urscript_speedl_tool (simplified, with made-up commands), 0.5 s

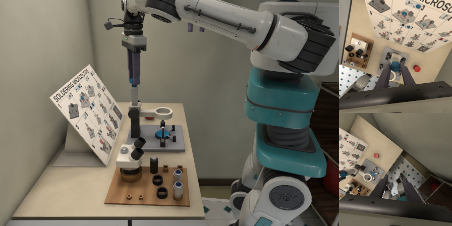R 122 101 1082, 0 100 0, 87 0 49, 53. L -127 269 845, -2 100 -1, -48 0 88, 34. Base. Camera 535, 1 43 90, 100 -3 0

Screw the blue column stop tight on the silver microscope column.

right: speedl(in_tool([0.000, 0.000, 0.000, 0.00, 0.00, 0.00]), a=5)
right: rq_move(149)
left: speedl(in_tool([0.000, 0.000, 0.001, 0.00, 0.00, 2.01]), a=5)
left: rq_move(255)
set_base([0.000, 0.000, 0.000])
